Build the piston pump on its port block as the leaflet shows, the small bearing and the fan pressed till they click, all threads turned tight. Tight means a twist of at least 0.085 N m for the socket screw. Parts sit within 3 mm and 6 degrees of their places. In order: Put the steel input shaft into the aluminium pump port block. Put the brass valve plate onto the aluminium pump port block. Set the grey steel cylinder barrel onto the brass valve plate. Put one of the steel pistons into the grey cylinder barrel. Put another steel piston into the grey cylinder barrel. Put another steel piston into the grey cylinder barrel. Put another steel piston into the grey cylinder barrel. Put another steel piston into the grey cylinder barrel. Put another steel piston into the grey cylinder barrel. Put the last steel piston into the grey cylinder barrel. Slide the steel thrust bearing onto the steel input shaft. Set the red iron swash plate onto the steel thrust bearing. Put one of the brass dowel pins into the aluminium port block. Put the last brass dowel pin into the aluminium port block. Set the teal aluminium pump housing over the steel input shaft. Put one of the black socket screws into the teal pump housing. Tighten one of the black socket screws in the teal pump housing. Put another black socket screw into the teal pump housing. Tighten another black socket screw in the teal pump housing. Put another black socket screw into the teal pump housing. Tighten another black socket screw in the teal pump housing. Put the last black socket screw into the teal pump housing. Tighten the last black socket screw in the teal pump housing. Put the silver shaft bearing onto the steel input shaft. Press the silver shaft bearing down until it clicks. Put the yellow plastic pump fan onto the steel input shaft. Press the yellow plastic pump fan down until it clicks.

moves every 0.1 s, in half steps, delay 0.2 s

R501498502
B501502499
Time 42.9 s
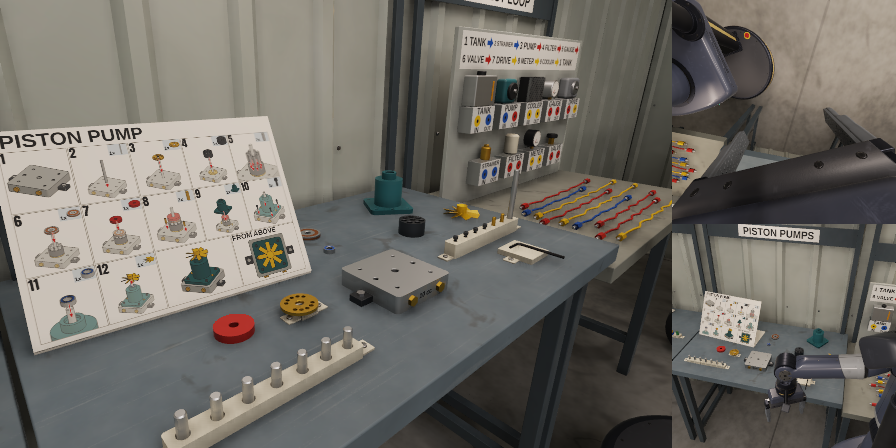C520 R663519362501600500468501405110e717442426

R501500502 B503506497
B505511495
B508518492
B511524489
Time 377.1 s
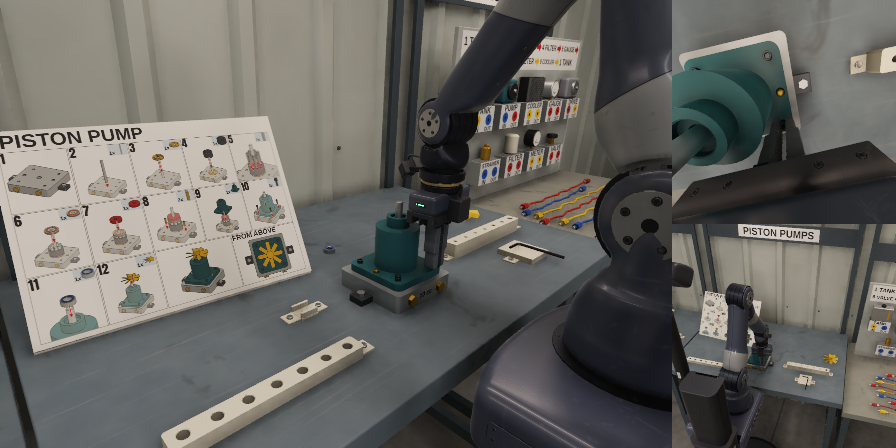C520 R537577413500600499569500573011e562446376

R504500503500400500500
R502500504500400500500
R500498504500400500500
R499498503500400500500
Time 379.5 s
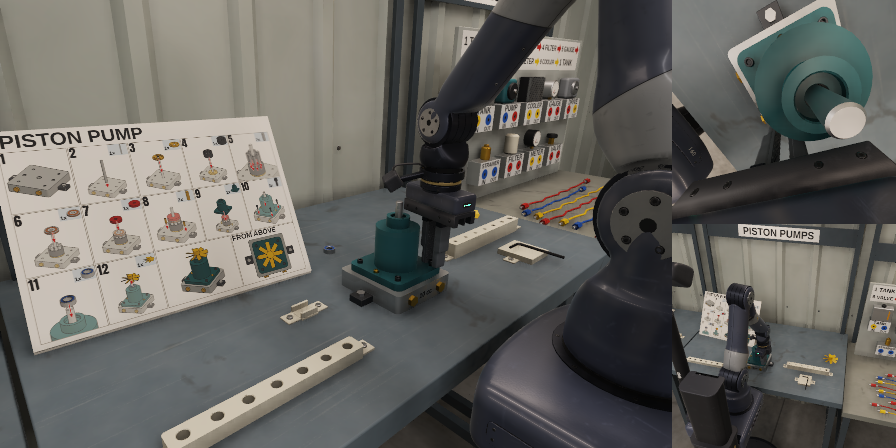C520 R537577414500600499441501580012e562447377

R501498497500602500500
R499498498500602500500
R499498498500602500500
R497498499500602500500
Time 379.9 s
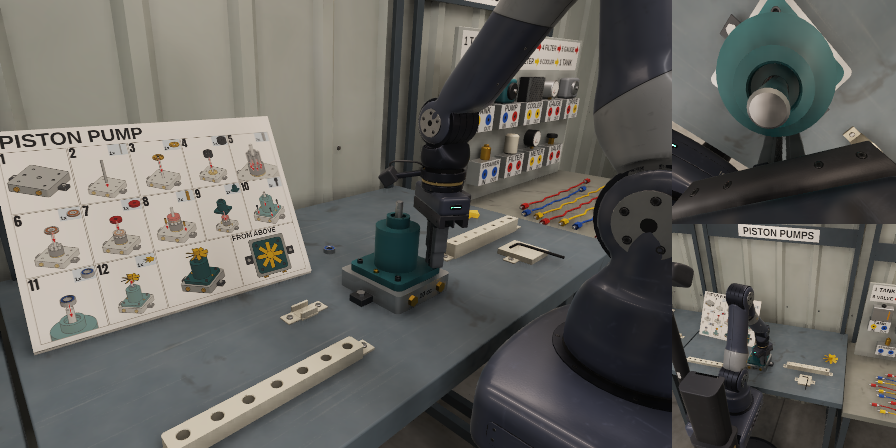C520 R538577413500600499503501600008e563447376

R497498499500586500510
R499498503500516500505
R502500504500442500500
R502500504500408500500
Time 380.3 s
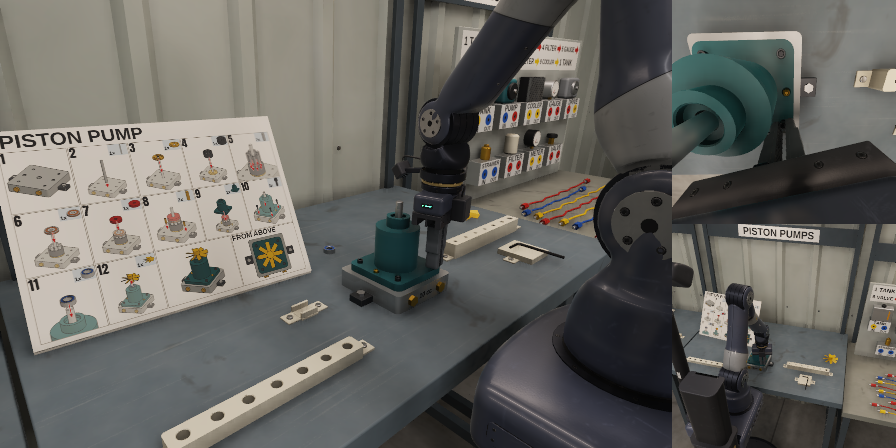C520 R537577413500600499562501579016e563446376

R502500504500400500500
R502500504500400500500
R502500504501400502500
R499498503501400502500
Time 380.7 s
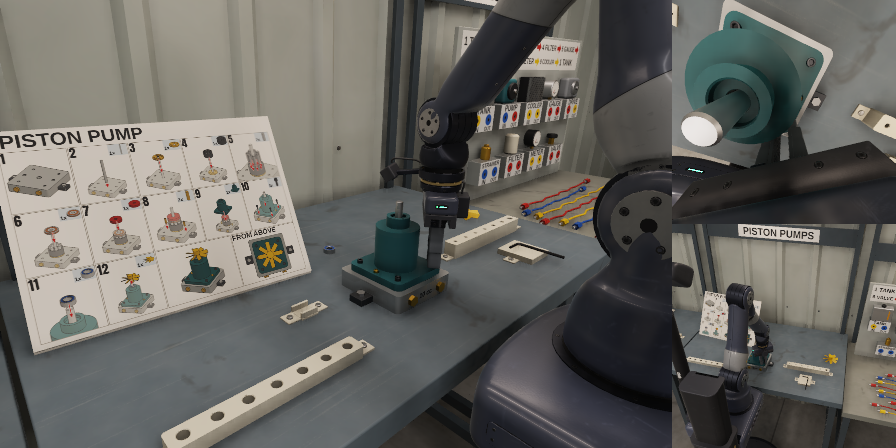C520 R537577414500600499499501600013e562447376

R499498503500414500487
R500500500500484500500
R502500499500558500500
R502500499500594500500
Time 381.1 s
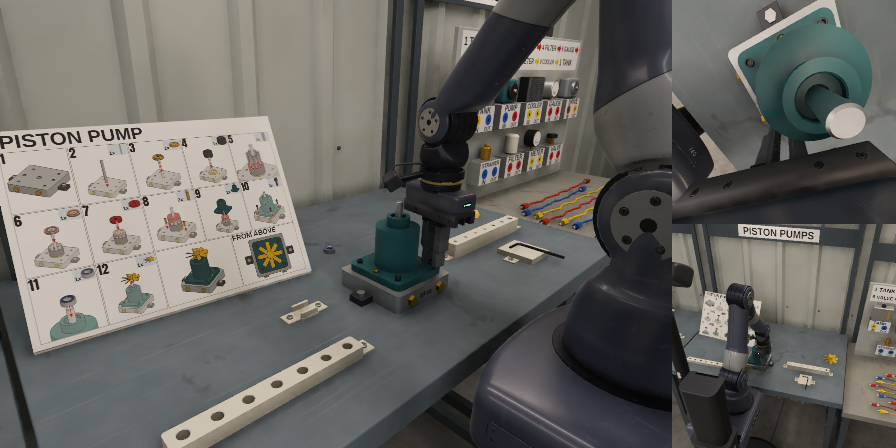C520 R537577414500600499441501581011e562447377

R501500497500602500500
R499500498500604500500
R499500498500604500500
R497500499500602500500
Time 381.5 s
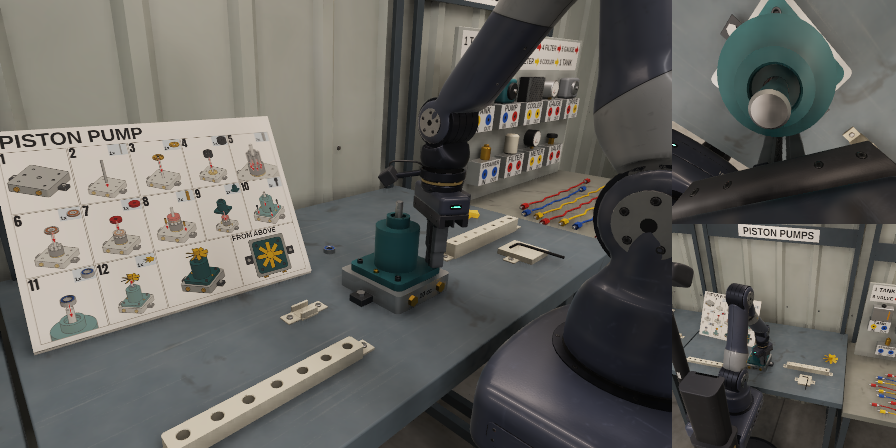C520 R538577413500600499503501600008e563447376

R497500499500588500510
R499500503500518500505
R502500504500442500500
R504500503500408500500
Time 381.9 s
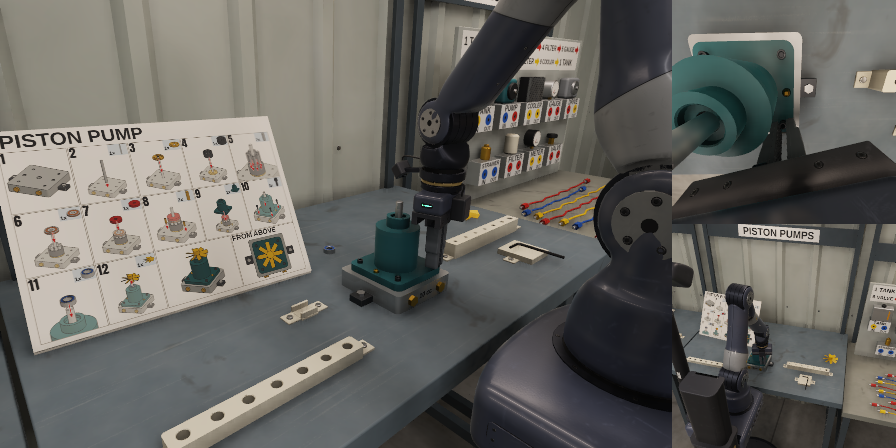C520 R537577413500600499561501579014e563446376

R504500503501400502500
R502498504501400502500
R500498504500400500500
R499500503500400500500
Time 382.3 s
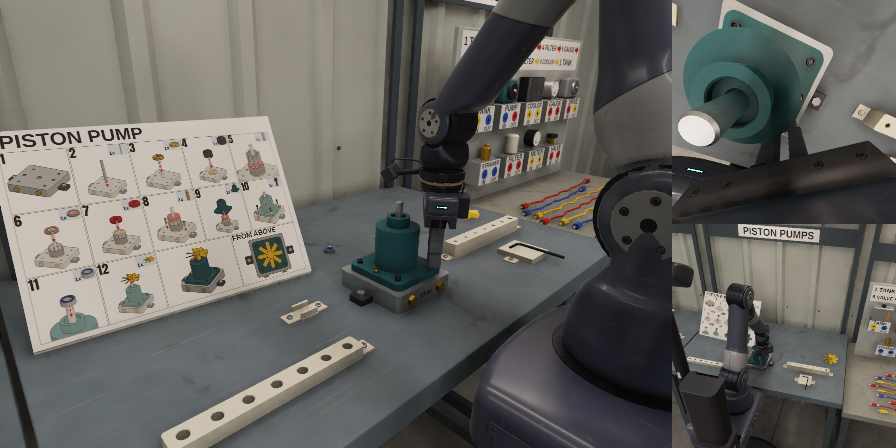C520 R538577413500600499508501600013e563447376

R499500503500414500487
R502500499500482500500
R500498500500558500500
R502498499500594500500
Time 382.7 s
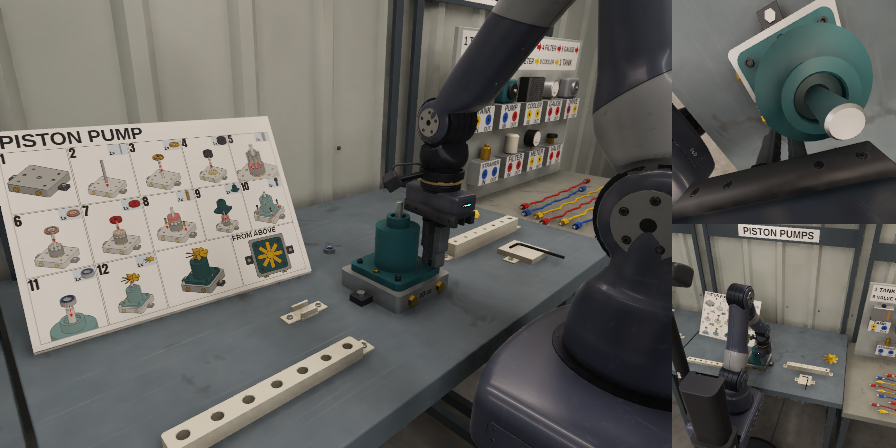C520 R537577414500600499441501581009e562447377

R501498497502600499500
R499498498502602499500
R499498498500602500500
R499498498501600502500
